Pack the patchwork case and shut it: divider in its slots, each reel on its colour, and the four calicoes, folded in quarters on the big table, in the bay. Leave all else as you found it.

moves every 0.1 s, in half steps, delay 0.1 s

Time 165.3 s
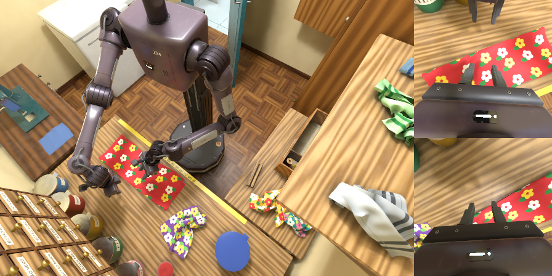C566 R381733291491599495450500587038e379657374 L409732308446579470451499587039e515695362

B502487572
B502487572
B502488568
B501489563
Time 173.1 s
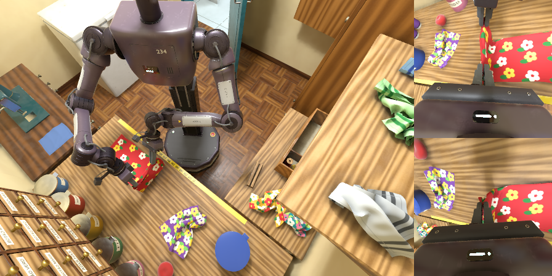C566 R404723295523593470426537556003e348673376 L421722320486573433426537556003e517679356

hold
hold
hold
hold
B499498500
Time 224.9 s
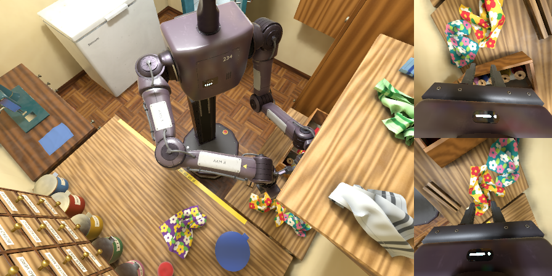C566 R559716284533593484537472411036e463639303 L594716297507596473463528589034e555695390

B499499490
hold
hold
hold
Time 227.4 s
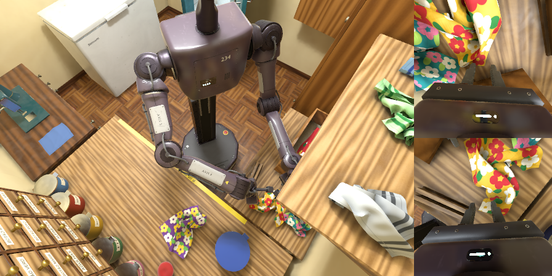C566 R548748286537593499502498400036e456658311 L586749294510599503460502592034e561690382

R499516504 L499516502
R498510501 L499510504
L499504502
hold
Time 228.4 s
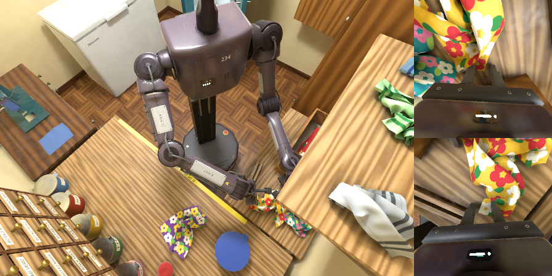C566 R548753286537593499502498400036e458660312 L586754294510599502460502592034e561690381

R499500504 L499504502
L499502502
R498500501500500500491 L498502501500500500491
R499500498 L501502498
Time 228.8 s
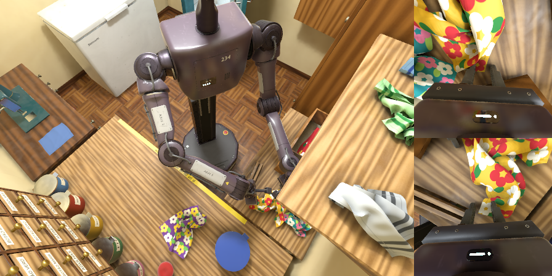C566 R548754286537593499502498400036e458661312 L586755294510599502460502592034e561690381

R497500495500500500482 L501502496500500500483
R498498493 L502502494
R498498491500500500474 L504502495502500501483
R500498492 L504502495
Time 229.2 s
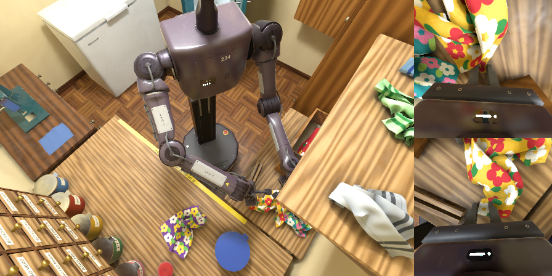C566 R548754284537593499502498400017e458660313 L587755292510599502460502592011e561689380

R500498494501500498490 L504504495500500500495
R498498493 L504504495
R498500493 L504504495
hold
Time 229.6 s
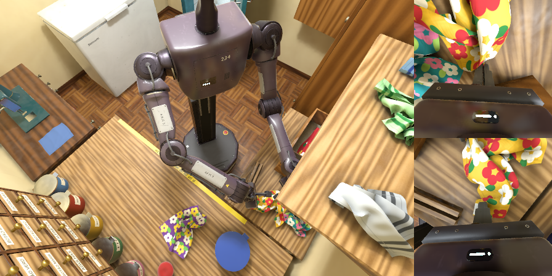C566 R548754282538593499502499400000e459660313 L588755290510599502460502592002e562688377

R498502499 L500502500
R498502501
R499502504
hold
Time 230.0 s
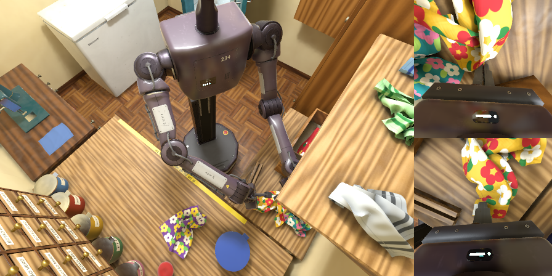C566 R548754282538593499502498400000e460660313 L588755290510599503460502592002e562687376

hold
R498492501
R499486502499500502518
R500488506
R500492515500500500534
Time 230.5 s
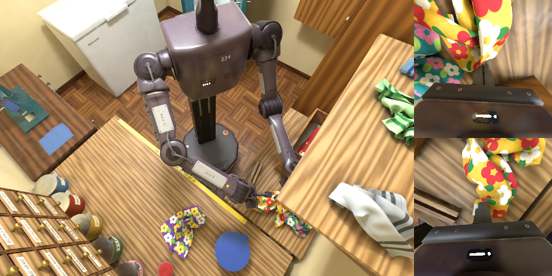C566 R548753282537593499502498400000e460660313 L588755290510599502460502592002e562687376

R499496518
R499498516
R501500511
hold
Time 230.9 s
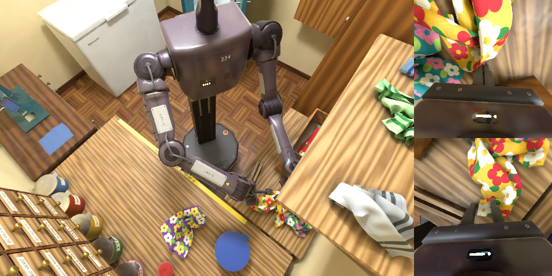C566 R549753285537593499502498400034e458660312 L588755290510599502460502592002e562687376

R499502502
R499504502
R499506502
R498506501
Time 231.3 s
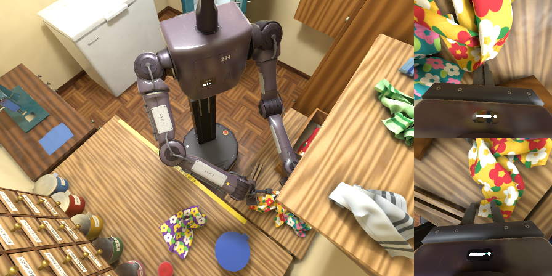C566 R549753285537593499502498400034e459660313 L588755290510599502460502592002e562687376

hold
hold
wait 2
R498502501
hold
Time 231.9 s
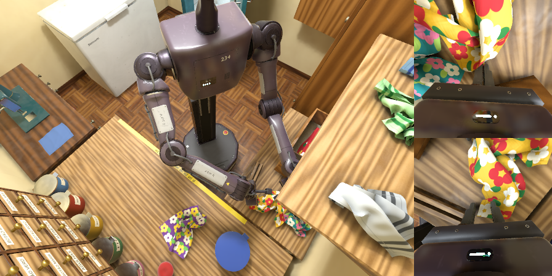C566 R549754285537593499502498400034e459661313 L588755290510599502460502592002e562687376

R499502502
R499502502
R497504503
R497504503
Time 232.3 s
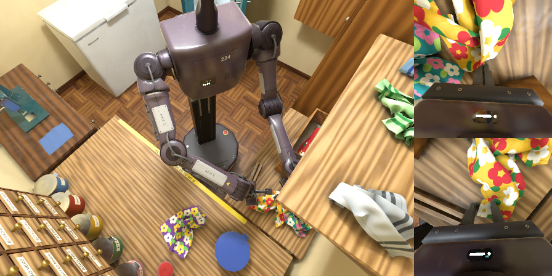C566 R549755285537593499502498400034e459661313 L588755290510599502460502592002e562687376

hold
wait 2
R498504501499500502491
R499504498
R498504493500500500483
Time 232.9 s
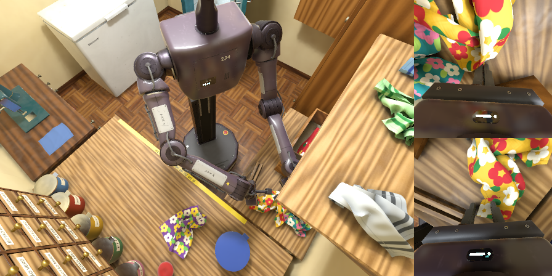C566 R549755285537593499502498400034e460661313 L588755290510599502460502592002e562687376

R498504493
R497504495502500501491
R498504493
R498504493
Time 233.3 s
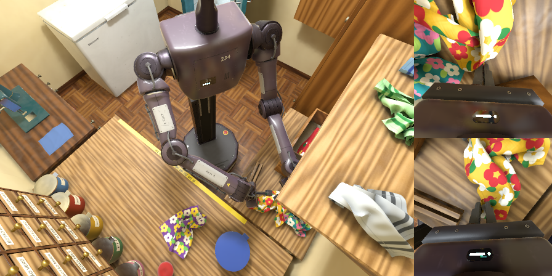C566 R549755283537593499502498400008e461661313 L588755290510599502460502592002e562687376

R496504491
R496504493
hold
hold
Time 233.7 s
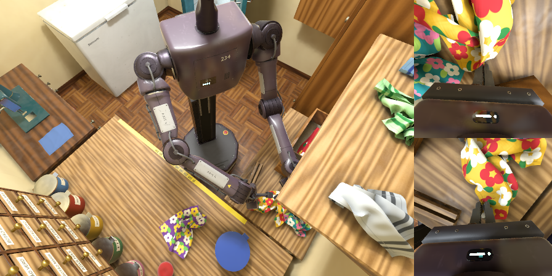C566 R549755281537593499502498400008e462660314 L588755290510599502460502592002e562687376

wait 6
R498500501500500500497
R496500501
hold
hold
hold
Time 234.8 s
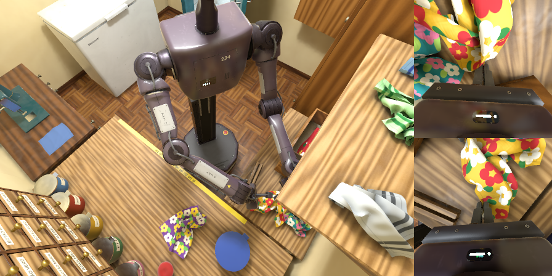C566 R549754281537593499502498400004e462660313 L588755290510599502460502592002e562687376

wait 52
R498494499 L499494504
R498484499 L499482504
R498470501 L499468502
R497456503 L499456504
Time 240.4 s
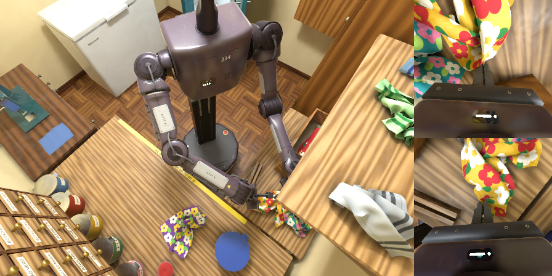C566 R549753281537593499502498400002e461660313 L588754290510599502460502592002e562687377

R495446505 L498448506500502500500
R493444502498500499500 L496444507
R489446501493492502500 L493444509494502500500
R484446499486486504500 L491446510485502502500
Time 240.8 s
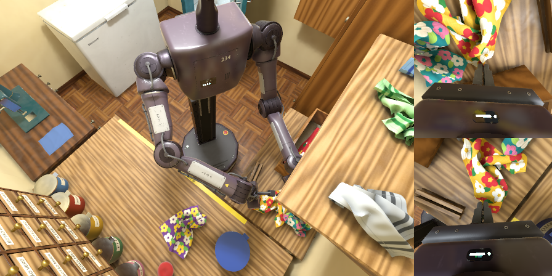C566 R548741281537593498503497400002e456656310 L587741290510599501461503592002e562688378

R478446496480482505500 L488448513481504503500
R476448497480478505500 L485446515479504502500
R473448499479478507500 L483446516477504502500
R474448497477478506500 L483448516479504502500
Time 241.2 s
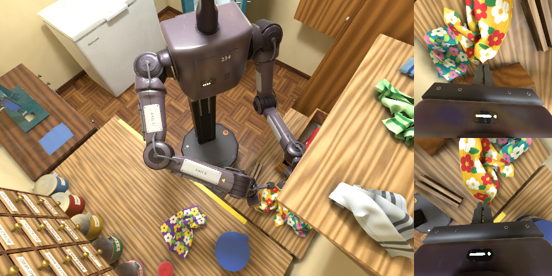C566 R543729280534593490518483403002e450650306 L585730293508599486463516592002e558693386

R476456497480482505500e476468489 L488456513481504503500
R480464496484484504500 L490462512482504503500
R486472498489488503500 L492472508487504503500
R492480500493492502500 L495480505492502500500
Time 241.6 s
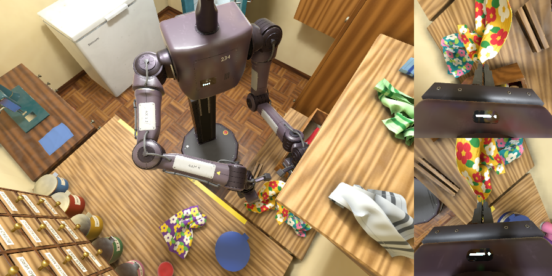C566 R539720279533593481531471410002e444643304 L582720296506596471466529589002e551697392

R496490501 L497490503
hold
hold
hold
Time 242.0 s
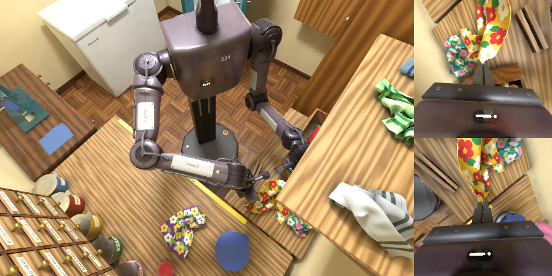C566 R538719279533592480534469411002e443642304 L582719296506595469466531589002e550697393

hold
hold
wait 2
R497498503 L499498504
R495490505496500499500 L496490507496500499500
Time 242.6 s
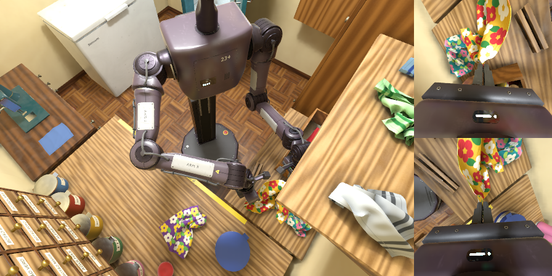C566 R538718279533592481534469411002e443642304 L582719296506595469466531589002e550697393

R492480508492500498500 L493480510492500498500
R486468513488500497500 L488468513488500497500
R479460517487500496500 L484460518487500496500
R476452520485500496500 L484452520485500496500
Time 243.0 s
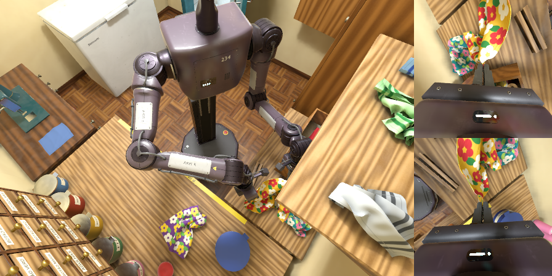C566 R536715280534591476533464413002e439641303 L581715297507593464467536587002e548698397

R476448520481500495500 L485448523483500495500
R478446521481502495500 L485446525481500493500
R478446521481502495500 L483446524481500493500
R477446523483500495500e477476502 L483446522483502495500
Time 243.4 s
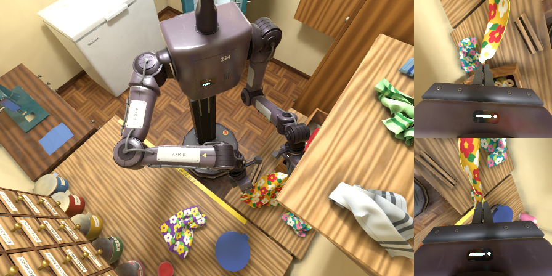C566 R531704284538585464531451418002e431638303 L577704302511587453469548582002e546700404

R479446523485500496500 L483446524485500496500
R481446524485500496500 L483446524485500494500
R482448526487500496500 L483448524485500494500e514502523
R485454525488500497500 L485452523487500496500e514502518
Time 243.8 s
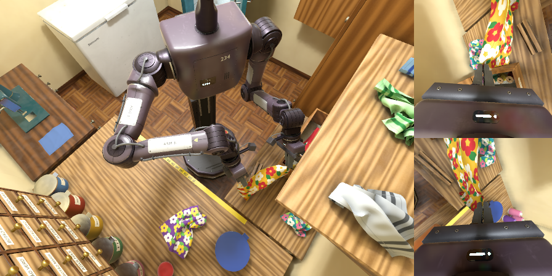C566 R526692289541578453529440425002e426633304 L573692307515580442471560575002e546700410

R488460520488500497500e497468497 L488462520490500497500
R490470514492500498500e497464497 L490472514492500498500
R493480510496500499500e498478499 L493480510
R496490505e499490498 L496490505498500499500
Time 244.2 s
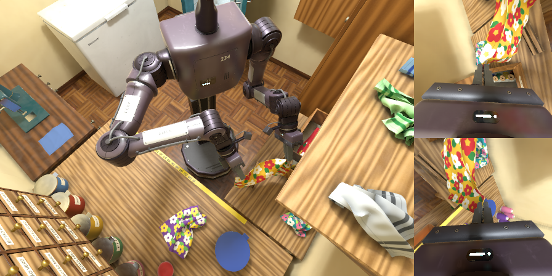C566 R523683293543573447527434430002e425626304 L571683311517575436473566570002e548701414

hold
L499500502
hold
R499498504498500499500
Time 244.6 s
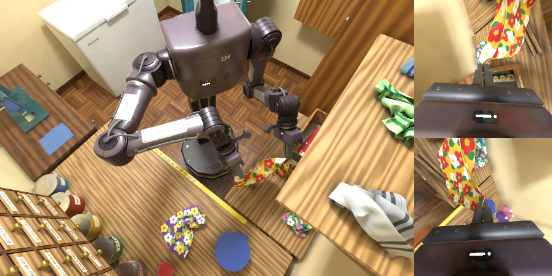C566 R523682293543573447527433431002e425625304 L570682311517574435473567569002e549701414

hold
hold
L501500502
hold
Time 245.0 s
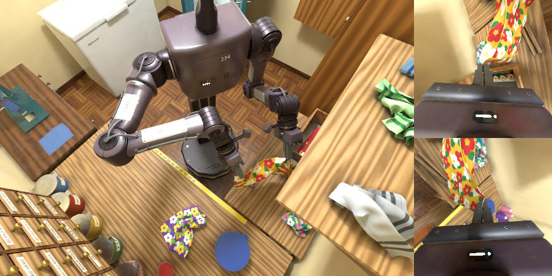C566 R523682293543572446527433431002e425625304 L570682312517574435473567569002e549701414

hold
hold
L499498504
hold
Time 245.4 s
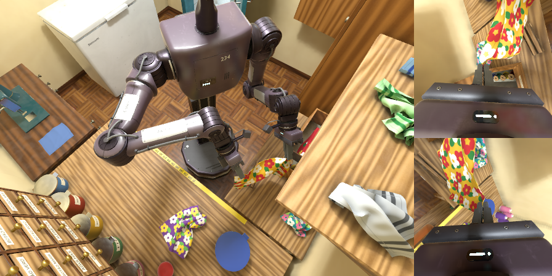C566 R523682293543572446527433431002e425625304 L570682311517574435473567569002e548701414

hold
hold
hold
hold
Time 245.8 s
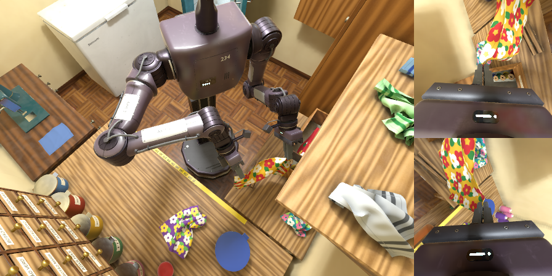C566 R523682293543572446527433431002e425625304 L570682312517574435473567569002e548701414

hold
hold
hold
hold
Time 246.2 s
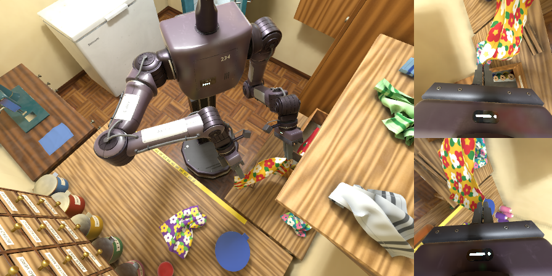C566 R523682293543572446527433431002e425625304 L570682312517574435473567569002e548701414

hold
hold
hold
hold
hold
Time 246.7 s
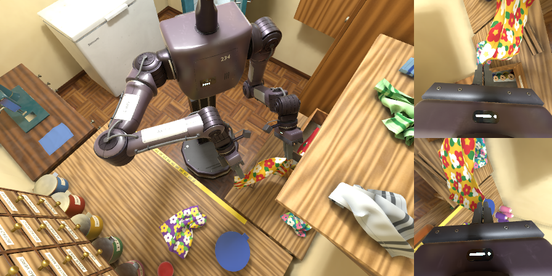C566 R523682293543572446527433431002e425625304 L570682312517574435473567569002e548701414

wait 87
R499494502 L504494501499500498500
R500488500498500499500 L510490503497500497500
R501482496496500499500e501484498 L516484502496500499500
R502480494496500499500e500478500 L518480501496500499500
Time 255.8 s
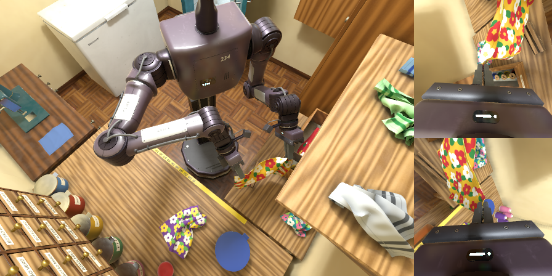C566 R523681293543572446527432431002e425624304 L572681312518573435474568569002e549701414

R501480496497500497500e498480499 L520478502495500496500
R501480496497502497500e499478502 L518480503495500496500
R501484498 L516484502
R500490500498500499500 L512488503498500499500
